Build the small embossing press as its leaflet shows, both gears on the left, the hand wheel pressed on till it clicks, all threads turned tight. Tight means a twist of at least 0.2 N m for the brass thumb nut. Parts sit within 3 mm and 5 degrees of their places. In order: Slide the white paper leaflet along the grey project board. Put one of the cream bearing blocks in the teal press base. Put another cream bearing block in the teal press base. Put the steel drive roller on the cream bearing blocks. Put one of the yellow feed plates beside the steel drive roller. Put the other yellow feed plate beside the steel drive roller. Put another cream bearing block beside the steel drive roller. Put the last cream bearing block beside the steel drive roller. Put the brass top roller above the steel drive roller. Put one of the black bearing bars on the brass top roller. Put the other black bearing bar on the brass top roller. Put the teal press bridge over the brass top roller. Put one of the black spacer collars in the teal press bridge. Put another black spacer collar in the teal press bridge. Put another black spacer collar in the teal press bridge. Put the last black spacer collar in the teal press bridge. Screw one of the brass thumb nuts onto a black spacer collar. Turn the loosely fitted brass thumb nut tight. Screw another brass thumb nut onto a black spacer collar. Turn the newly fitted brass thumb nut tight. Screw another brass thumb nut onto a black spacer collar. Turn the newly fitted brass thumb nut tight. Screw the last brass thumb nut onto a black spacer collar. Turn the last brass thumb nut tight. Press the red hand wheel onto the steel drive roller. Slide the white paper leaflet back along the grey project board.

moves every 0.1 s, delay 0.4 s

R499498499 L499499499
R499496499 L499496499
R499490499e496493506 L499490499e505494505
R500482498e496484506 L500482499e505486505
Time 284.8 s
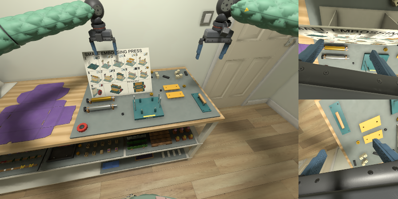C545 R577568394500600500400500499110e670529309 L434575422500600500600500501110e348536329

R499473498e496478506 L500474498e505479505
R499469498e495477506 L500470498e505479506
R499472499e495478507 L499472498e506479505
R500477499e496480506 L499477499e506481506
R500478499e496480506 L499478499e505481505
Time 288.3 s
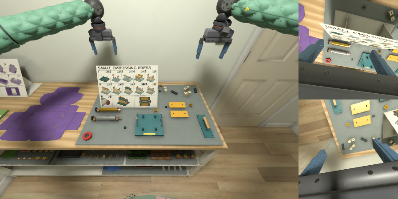C545 R577567394500600500400500499110e669528308 L434575422500600500600500501110e348535329

R500533515500496500500 L517506508505522491461
R501546520500495500500 L525508510506530487500
R501554523500494500500e489520518 L529509510505535484500e508523511
R501558525501494500500e488520519 L531510509503538482500e513525514
R501556525501493500500e487520520 L530509508501538482500e520527518
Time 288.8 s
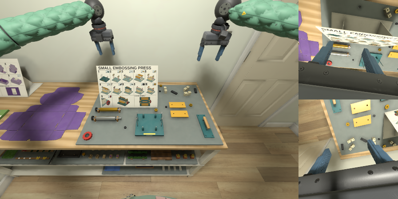C545 R577572396500600500400500497076e670530310 L436576423504600502599496489059e348536329

R501559524501493500500 L530509507499539481500e527531524
R501557524501494500500 L528508506496538482500e535528528
R501557525501494500500e482527523 L528509505494538483500e545526533
R501557525501493500500e481526524 L526508504492536485500e552523535
R502557525501493500500e480524525 L523508503492533487500e553520531
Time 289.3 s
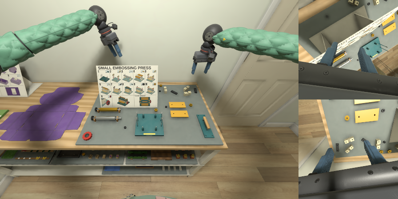C545 R577601409500600499401500486072e666539316 L451581429534594495568472432050e352547333

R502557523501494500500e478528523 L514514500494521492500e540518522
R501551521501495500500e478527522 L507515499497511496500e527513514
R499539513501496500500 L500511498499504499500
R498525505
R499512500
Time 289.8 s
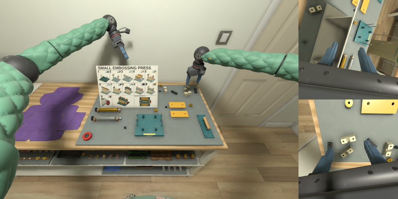C545 R578632421500600499403500475072e659551324 L464587431544580459507452413050e370558346

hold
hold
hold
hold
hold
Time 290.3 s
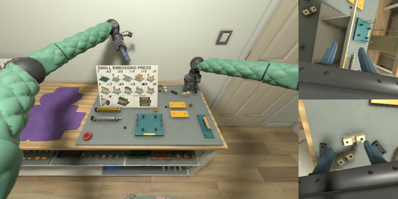C545 R578647426500600500405500470072e654559329 L465590431543579455501450413050e374561348

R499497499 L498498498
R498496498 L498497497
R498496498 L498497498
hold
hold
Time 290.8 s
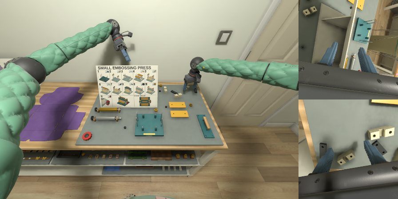C545 R578648427500600500404500470072e654559329 L465590431543579455501450413050e374561348

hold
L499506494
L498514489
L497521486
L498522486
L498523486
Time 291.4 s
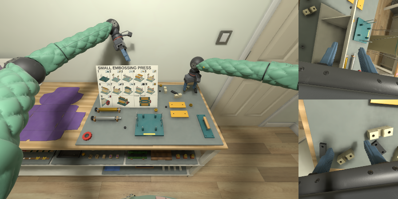C545 R578647426500600500404500470072e654559329 L465590431543579455501450413050e374561348

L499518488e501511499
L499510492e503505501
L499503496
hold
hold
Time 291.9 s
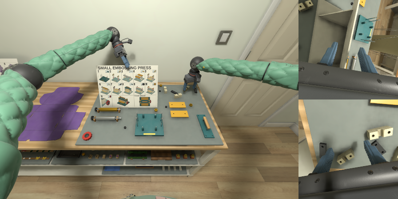C545 R578647426500600500404500470072e654559329 L465600425542579455501450413050e369567345

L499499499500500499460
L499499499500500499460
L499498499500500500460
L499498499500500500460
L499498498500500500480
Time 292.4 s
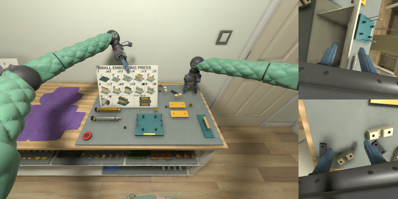C545 R578647427500600500404500470072e654559329 L464603424543579455501450413050e368568344

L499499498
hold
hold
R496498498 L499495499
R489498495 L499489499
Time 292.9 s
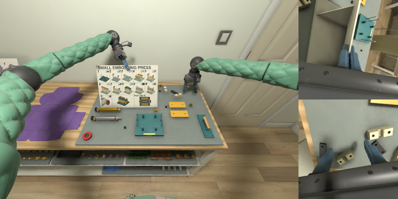C545 R578647427500600500404500470072e654559329 L464603424543578455501450413002e368568344

R477498491 L496483499
R465498487 L490482499500500500500
R458499485 L479485499
R459501485500500499500e478502519 L468491500
R469505488e481503516 L460496500
R482510493e485509512 L458498500e491499494
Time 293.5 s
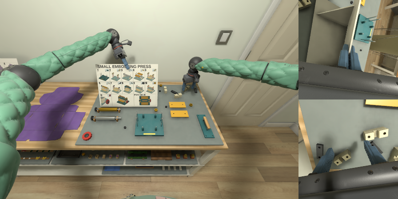C545 R574647425500600500404500470072e653559329 L464600424543578455501450413003e367567343

R494511497 L459498500e491500493
R499506499 L460497500e493499495
L459498500e493501494
L460498500e495501496
L459498500e495501495
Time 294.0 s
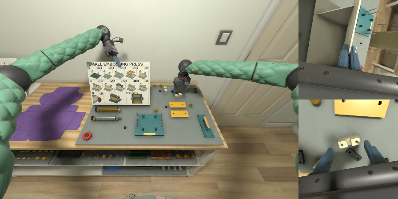C545 R558649419501600500404501470072e648560335 L449597424543579455501450413003e361565339

L459498500e496501496
L461497499e497500497
L460498499e498499499
L460497500e499499499
L460497500
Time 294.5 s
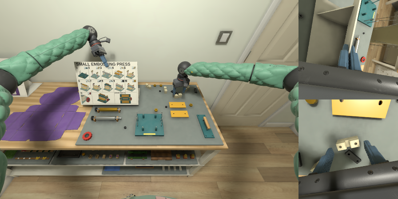C545 R557651419501600500404501471072e647561335 L427597425543579456501450413003e352564332

L463499500
L469503499
L479507499
L490511499
L499509499
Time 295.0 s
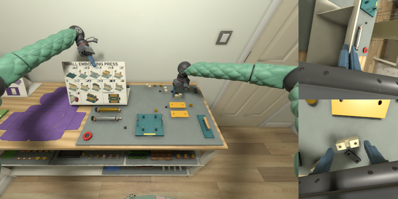C545 R557652419501600500404501471072e647561335 L407597425543579456501450413003e346563327

L501504499
hold
R501498498
hold
L501497499499500500500
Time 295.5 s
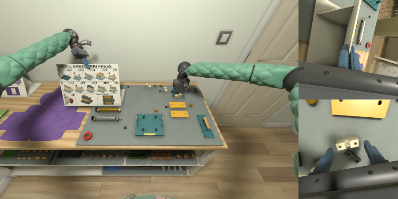C545 R558652419501600500404501470072e647561335 L397602425543579455501450413003e345565325

hold
R503500499
hold
hold
L501497498
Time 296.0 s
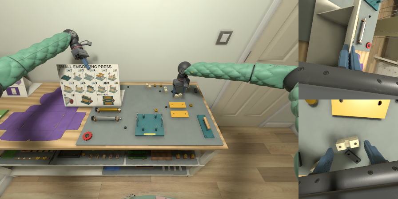C545 R557651419501600500404501470072e647561335 L397602425543578455501450413003e345565325

hold
hold
L501499499e510500509
L502500499e510499509
L502500499
L502500499
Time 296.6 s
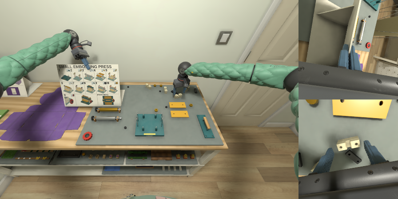C545 R558652419501600500404501470072e648561335 L397603425543578455501450413003e345565325

L501500498
L501499498
hold
hold
R501505499
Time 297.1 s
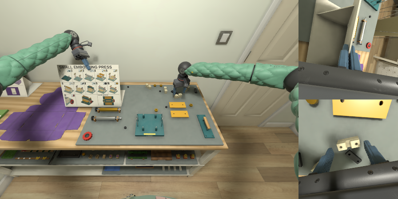C545 R558652419501600500404501470072e648561335 L397603425543578455501450413003e345564325

R501511499
R501515499
R500514499
R500509499
R500504499500499500471 L501500498500500500540
R501500499 L501500498500500500540
L501500498500500500540
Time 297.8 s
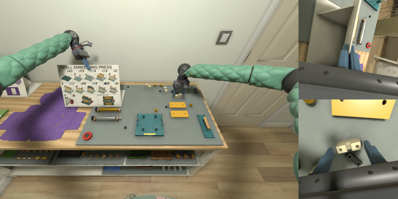C545 R558656419501600500404501471072e647563335 L397603425543578455501450413003e345564325

L501498499500500500526
hold
hold
R501496499 L502496499
R500488498501501500500 L501492502
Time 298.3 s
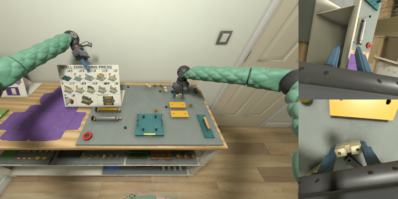C545 R558659419501600500405501470057e646565336 L397604425543578455501450414043e345565325

R497479493501505500500 L501485506
R489473478500517501500 L501478510e519488519
R480472463500530501500 L501473512e520479519
R473471452500539500500 L502473511e521481520
R471473448499541500500 L501479508501500500491e519488518
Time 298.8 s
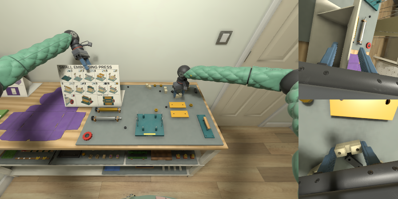C545 R558657419501600500405501470057e647564335 L397603426543578455501450414050e345564326

R469474446499543501500 L501481504
R470475446499544501500e497496503 L500478501e514488511
R469474446500544500500e495494505 L504468494501500501500e507480506
R470474447500543500500e492497507 L506459487502501503500e502476501
R470475445499543500500e490500508 L511475474505501505500e490486490
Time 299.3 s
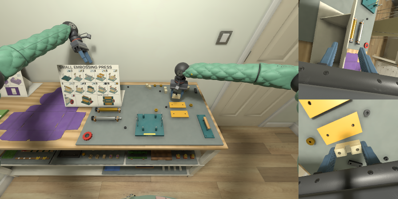C545 R547644401501600501402500520057e651559333 L397592432543578455500450413050e349556330

R471475447499543501500e488498510 L516502464507502507500
R471477449500541501500e485498512 L519528456508502508500
R474480456500536500500e485497513 L520539456509502507500
R482490467499527500500 L520543457509502507500
R489503480499517500500 L521544456509502508500
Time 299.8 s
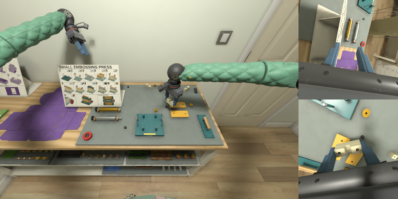C545 R532631374501600501444500583057e650556333 L399579427540581458502453412041e346547327

R497509491500507500500 L521540457509502508500
R500506496500503500500 L521541456509502507500
L520539457509502507500
R501499499 L519542456509502507500
L520542456509503507500
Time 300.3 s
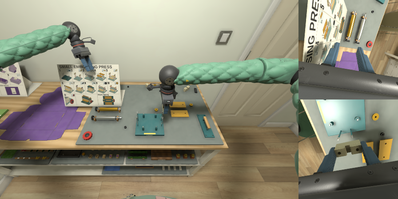C545 R521624355501600500496500600057e645554338 L409596406526592470504468405041e333551312

L519541457509503507500
L520541457509502507500
L520540457509502507500e499513496
L518542462508502506500e501512500
L513542473506501504500
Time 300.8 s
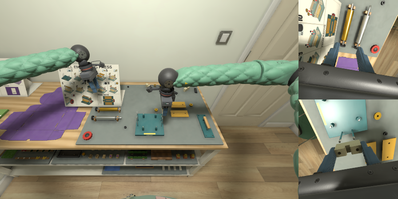C545 R521626355501600500499500600057e645556339 L419618385513598485503484401041e325558301

L508540483503501502500
L504530493
L501519497
L501508499
L501500499
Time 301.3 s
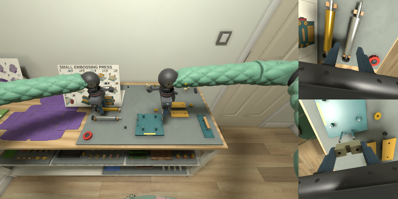C545 R521627355501600500499500600057e644556339 L428641366501600499501499400041e323565298

hold
hold
hold
hold
L502498499
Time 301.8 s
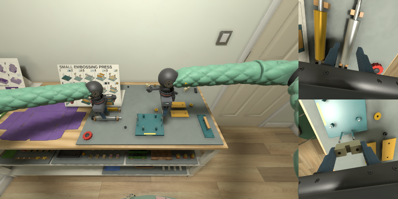C545 R521626355501600500499500600057e645556339 L429650364501600500500500400041e324568298

L503498499
hold
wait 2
R500499499
R499501498
R498503498
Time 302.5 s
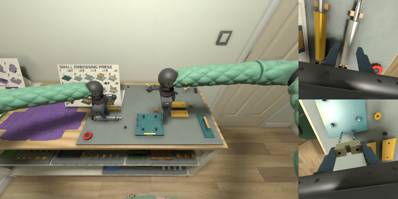C545 R521626355501600500499500600057e644556339 L429650364501600500500500400041e324569298

R498504497
R498504497
R498503497500500501500
R498504498
R500504498
R501505499
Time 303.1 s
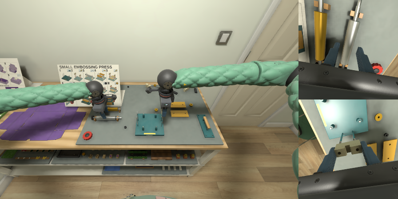C545 R520628354501600500499500600057e644557340 L429650364501600500500500400041e324569298

R501504499
R500504499
hold
R501500499
hold
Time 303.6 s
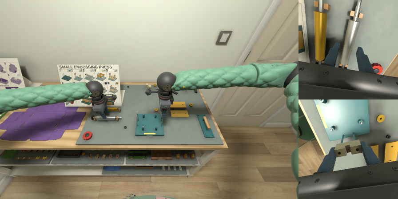C545 R519631354500600500499500600057e643558340 L429650364501600500500500400041e324568298

hold
R501505499
R501513499
R501523499
R501530499
R501534499e496518501
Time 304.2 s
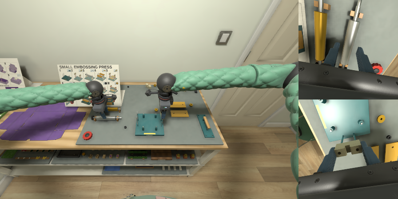C545 R519632354500600500499500600057e643559340 L429650364501600500500500400041e324568298

R501534498
R501527499
R501519499
R501509499
R501504498500500500510
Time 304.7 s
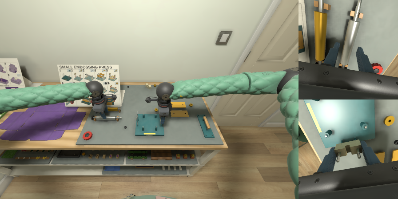C545 R519647354500600500499500600057e642567340 L429650364501600500500500400041e324569298

R501500499500500500508
hold
hold
R501497499
R501489499
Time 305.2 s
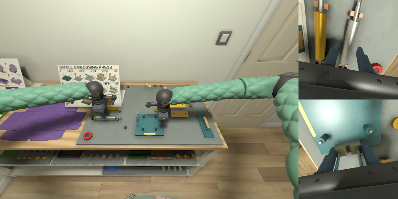C545 R519654354500600500499500600057e641572340 L429650364501600500500500400041e324569298

R500478499
R500461499e502480502
R500446499e503472502
R502436502e503467501
R502436506e501468501
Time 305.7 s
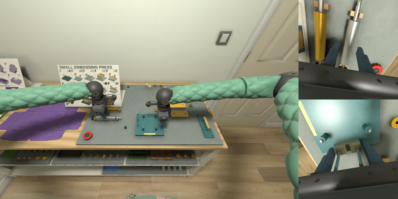C545 R519652354500600500499500600065e641571340 L429650364501600500500500400041e324569298

R505443521e502471500
R508455537500499500506e501479500
R511480551e498491501
R512503558e494503505
R513519560e490512507
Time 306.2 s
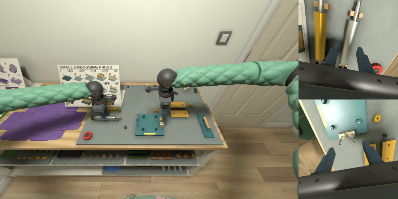C545 R519624356500600500498500600065e643557340 L429650364501600500500500400041e324569298

R512524559501499500500e487514509
R512528557e486515510
R512528557501499500500
R512528557
R512527559501499500500
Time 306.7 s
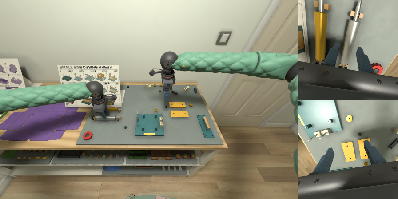C545 R524621384500600499498501600071e643552340 L429651364501600500500500400041e324569298

R513529558501499500500
R512529557
R512528556501499500500e469516517
R510526550
R507525533
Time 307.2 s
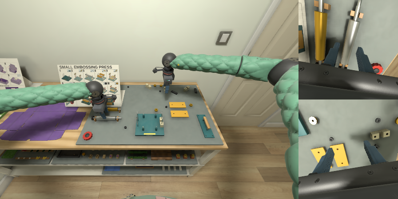C545 R530635413500600499496501600071e636559345 L429650364501600500500500400041e324569298

R504523515
R502513504
R501505500
hold
hold
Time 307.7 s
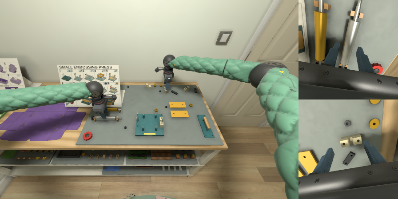C545 R534649436500600499495501600071e625566350 L429651363501600500500500400041e324569298

R501499499
hold
R501502499
R500508500
R500513501
R500515501
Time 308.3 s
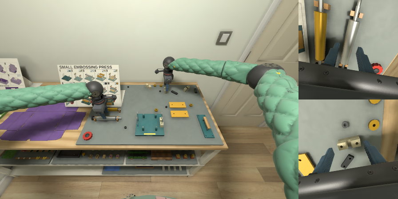C545 R534652437500600500495500600071e624568351 L429650364501600500500500400041e324569298

R501512500
R501506499
R501501498500499500471
L501498499
hold
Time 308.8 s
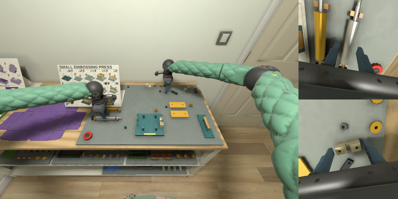C545 R534658438500600500495500600071e622570351 L429650364501600500500500400041e324569298

hold
hold
hold
R500493499
R499485497
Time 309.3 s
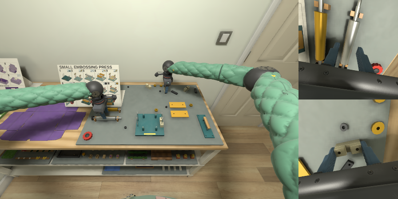C545 R534659438500600500494500600057e622571351 L429650364501600500500500400041e324569298

R494477488
R485475473500501500500
R476476459
R470479450500501500500
R468481447e499495501
R467481445500501500500e496493503
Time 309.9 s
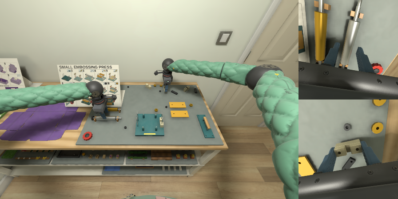C545 R532653435500600500494500600057e623569351 L429650364501600500500500400041e324569298

R467481445e494494504
R467481445499501501500e491498505
R466480444499501501500e487497507
R467480444499501500500
R467481445
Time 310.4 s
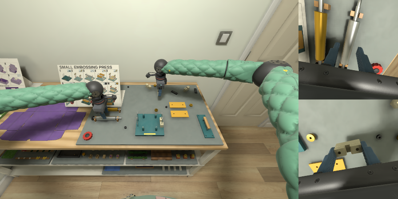C545 R517643410501600501496499600057e626564350 L429650364501600500500500400041e324569298

R466481445499501500500
R467481445
R467481444500501500500
R470482450e473495512
R473484455500501500500e474496511
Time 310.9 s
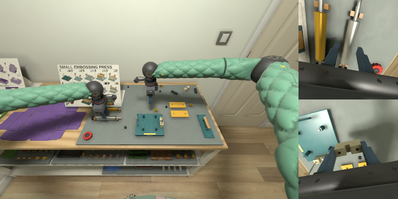C545 R500634382500600501497500600057e622560352 L429650364501600500500500400041e324569298

R480493467e479501509
R488505479e487509505
R496512490e494512502
Re497504501
hold
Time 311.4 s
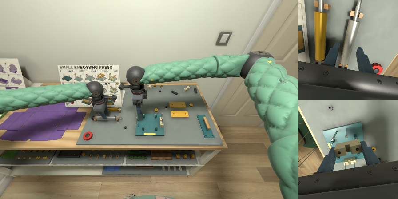C545 R484626357501600501499499600057e611559358 L430651364501600500500500400041e325569298

hold
hold
hold
hold
R501501500
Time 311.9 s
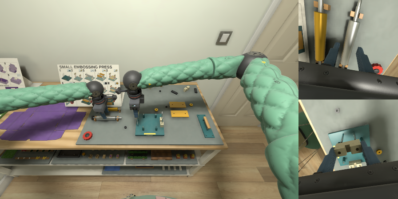C545 R482629353500600500499500600057e607559359 L430650364501600500500500400041e325569298

R501504500
R501505499
R501505498
R501505498
R501504499
R501502499
